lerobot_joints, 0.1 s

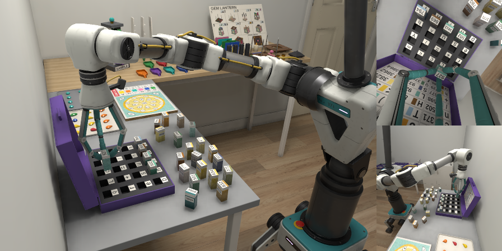R joints 127 20 -88 58 99 -105 -46, 812 -168 118, -1 0 -100, 8 100 0, 18, tips 0 -14 198, 15 8 199, -13 7 199. Torso joints 109. Base. Camera 947 534 594, -42 -76 -49, -88 47 3
{"j1.pos": 127.5, "j2.pos": 20.4, "j3.pos": -87.6, "j4.pos": 58.3, "j5.pos": 99.4, "j6.pos": -105.4, "j7.pos": -45.9, "grip.pos": 10, "thumb_x.pos": 0.0, "thumb_y.pos": -13.9, "thumb_z.pos": 198.2, "index_x.pos": 14.7, "index_y.pos": 8.3, "index_z.pos": 198.8, "middle_x.pos": -13.4, "middle_y.pos": 6.9, "middle_z.pos": 199.1, "t1.pos": 108.6, "forward.pos": 0.0, "left.pos": 0.0, "turn_left.pos": 0.0}

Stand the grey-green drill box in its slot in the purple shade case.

{"j1.pos": 126.7, "j2.pos": 17.8, "j3.pos": -87.7, "j4.pos": 53.9, "j5.pos": 97.9, "j6.pos": -104.5, "j7.pos": -48.5, "grip.pos": 2, "thumb_x.pos": 0.0, "thumb_y.pos": -6.8, "thumb_z.pos": 196.4, "index_x.pos": 1.4, "index_y.pos": 1.3, "index_z.pos": 194.2, "middle_x.pos": -0.5, "middle_y.pos": 0.7, "middle_z.pos": 194.7, "t1.pos": 108.6, "forward.pos": 0.0, "left.pos": -0.1, "turn_left.pos": 0.0}
